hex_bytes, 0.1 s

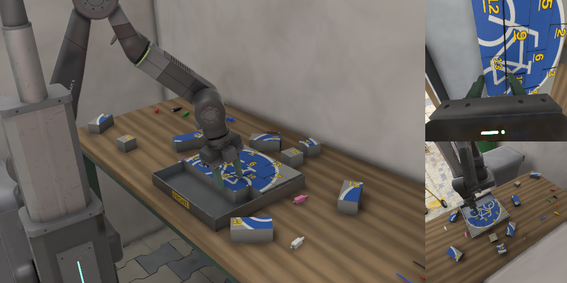R 0 650 1113, 18 98 13, 78 -22 58, 53. Camera 1555, -3 43 90, 100 7 0

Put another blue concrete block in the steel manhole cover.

800800800800800800846
